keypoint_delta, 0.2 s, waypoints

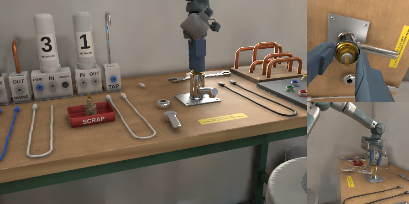R 144 244 960, 3 99 -13, 20 -14 -97, 41. Camera 360, -1 35 94, 100 3 0

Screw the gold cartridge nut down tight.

R501501502489499493540498517
